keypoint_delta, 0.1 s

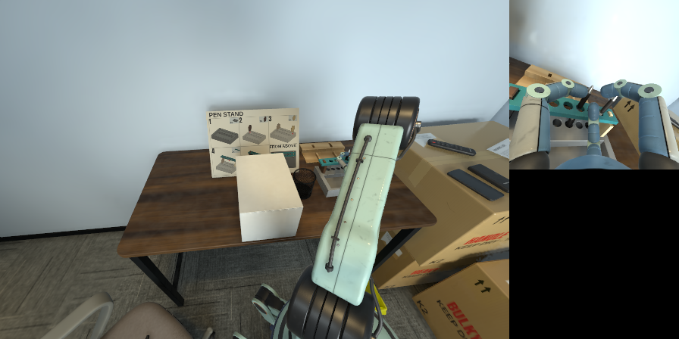R 411 492 652, 12 -10 99, 99 -3 -13, 24, tips 0 -19 132, 16 10 132, -20 11 133. Base. Head -58 42. Camera 1384, 0 67 74, 100 0 0

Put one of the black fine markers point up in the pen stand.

R468470494493511500485511505t500500500i500500500m503499500 B500500500
